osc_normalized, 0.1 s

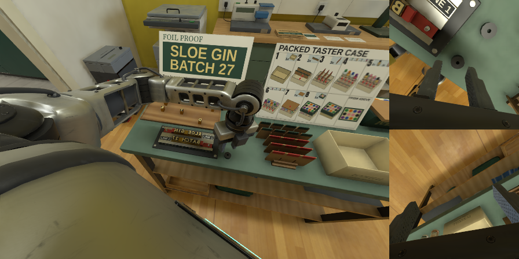R 286 -339 256, 0 0 -100, 0 100 0, 110. L 359 61 65, 0 0 -100, 74 -67 0, 36. Base. Head 31 52. Camera 104 39 454, 53 32 -79, 52 -85 0

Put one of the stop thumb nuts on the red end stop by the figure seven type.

[0.000, 0.000, 0.000, 0.000, 0.000, 0.000, -1.00, 0.004, -0.024, -0.027, 0.001, -0.001, 0.142, 0.35, 0.000, 0.000, 0.000, 0.000, 0.000]
